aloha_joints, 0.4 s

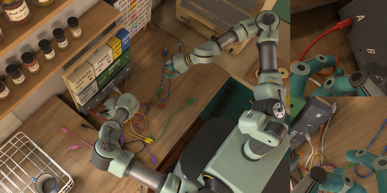R joints 117 56 -124 128 -135 54 47, 521 -210 169, 58 27 -77, -69 -33 -64, 31, tips 0 28 103, 18 10 147, -18 11 147. L joints 96 18 -117 93 -146 78 77, 638 99 59, 56 11 -82, 81 14 57, 21, tips 0 -28 102, 12 -7 147, -11 -6 147. Torso joints 383. Base. Camera 148 435 1333, 27 -36 -89, -77 -64 2
[1.676, 0.318, -2.042, 1.625, -2.550, 1.361, 1.348, 0.14, 0.000, -0.028, 0.102, 0.012, -0.007, 0.147, -0.011, -0.006, 0.147, 2.043, 0.980, -2.164, 2.240, -2.365, 0.948, 0.812, 0.22, 0.000, 0.028, 0.103, 0.018, 0.010, 0.147, -0.018, 0.011, 0.147, 0.383, 0.000, 0.000, 0.000]

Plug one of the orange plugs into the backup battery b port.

[1.750, 0.328, -2.047, 1.716, -2.522, 1.407, 1.370, 0.15, 0.000, -0.028, 0.100, 0.012, -0.007, 0.147, -0.012, -0.007, 0.147, 2.044, 0.980, -2.164, 2.240, -2.364, 0.948, 0.811, 0.22, 0.000, 0.028, 0.102, 0.018, 0.010, 0.146, -0.017, 0.011, 0.147, 0.383, 0.000, 0.000, 0.000]
